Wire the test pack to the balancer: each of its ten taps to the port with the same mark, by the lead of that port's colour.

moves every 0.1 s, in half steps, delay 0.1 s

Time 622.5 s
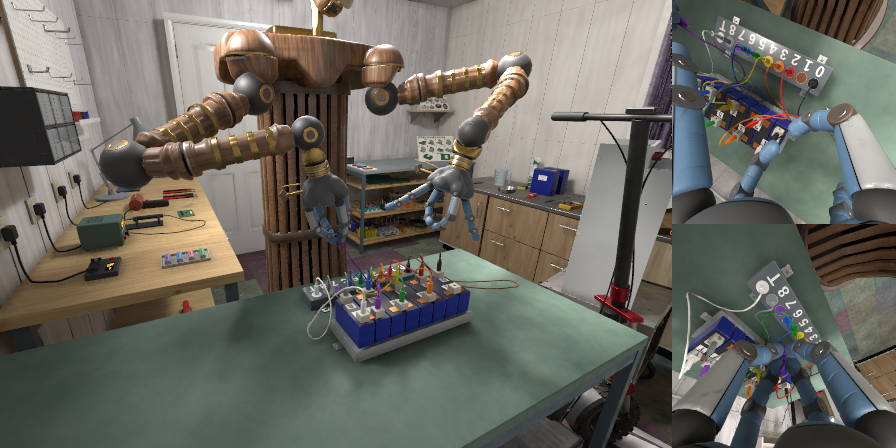C519 R502582460523597508573478565006t500486679i515500679m501512678r489502679e385528435 L574580475469595490488507599024t500522663i643500660m500478663r357500660e649465557

R512536509485442523500 L589570516508510468500e488498461
R512542509487448521500 L583572516508512466500e486508451
R508550510491460516500 L569570513507510470500e486516449
R502556506496480510500 L546562508505506480500
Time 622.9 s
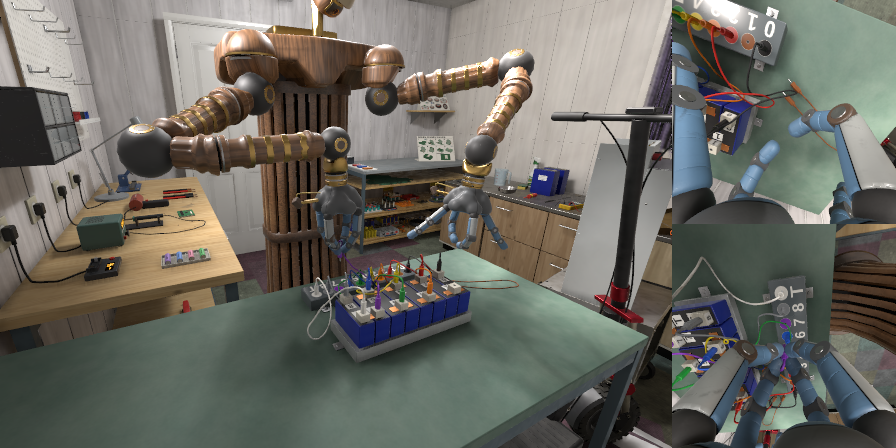C519 R505591462504600501539498592006t500486679i515500679m501512678r489502679e404520424 L595596479491600497498502600024t500522663i643500660m500478663r357500660e647464551

R500552504 L524548505
R498528502t500517490i476500485m499478486r523498485 L506524504
Rt500514492i479500487m499481488r520498488 L500504502
hold
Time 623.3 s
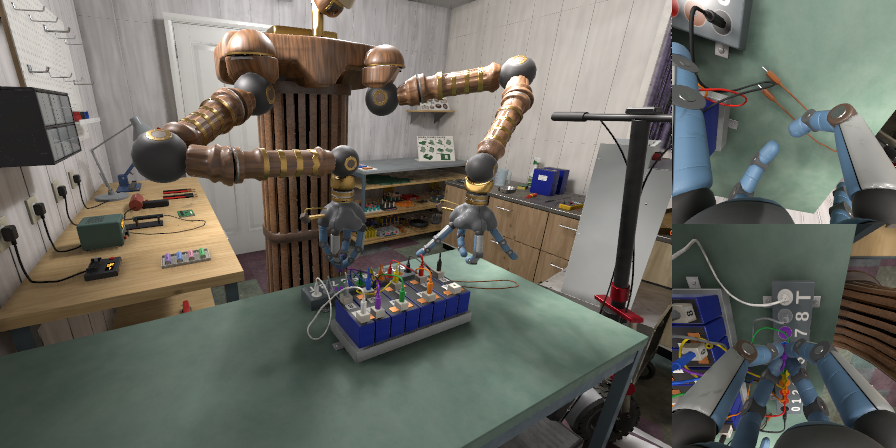C519 R505601462499600499530501595006t500486679i515500679m501512678r489502679e409522424 L602607480499600500501500600024t500522663i643500660m500478663r357500660e647469547

L498500500500500498500
R498500502 L500500500
R498504502
R494518502
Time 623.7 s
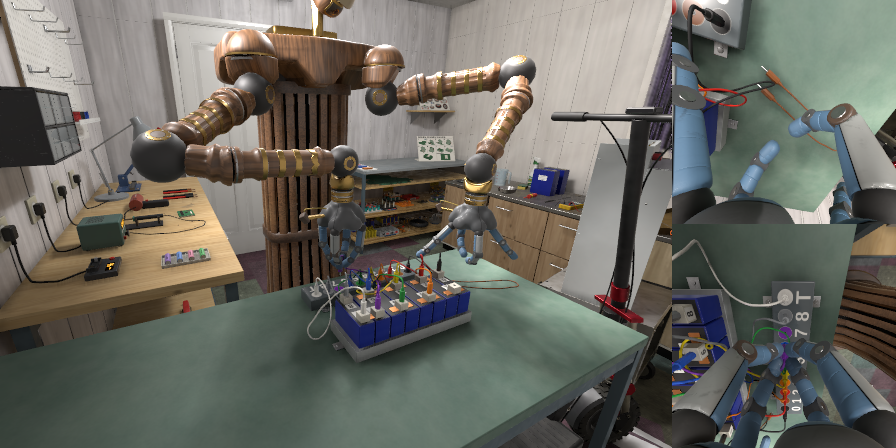C519 R505601462500600499531501595007t500485679i515500679m501512678r489502679e409523424 L602607480500600500501500600024t500522663i643500660m500478663r357500660e647469546

R492530504500500498500
R490534504
R490532504
R492526502
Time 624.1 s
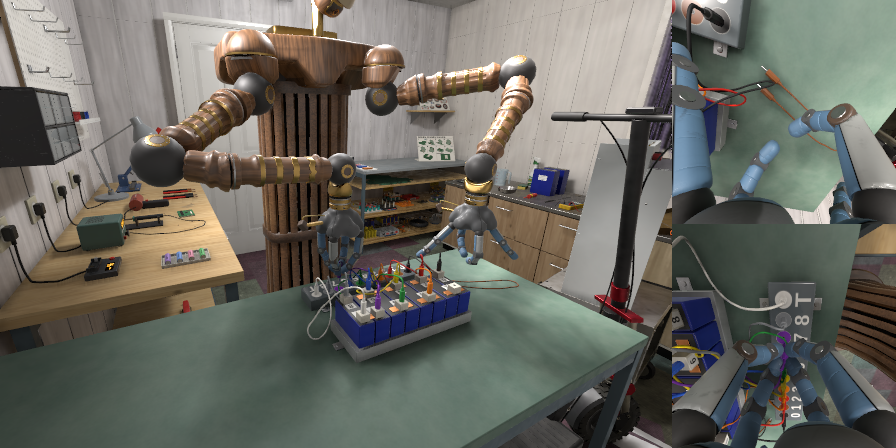C519 R504607463500600500531500595007t500485679i515500679m501512678r489502679e407526425 L602607480500600500501500600024t500522663i643500660m500478663r357500660e647469547

R496518502
R498514500500500500500
R498510502
R498508502
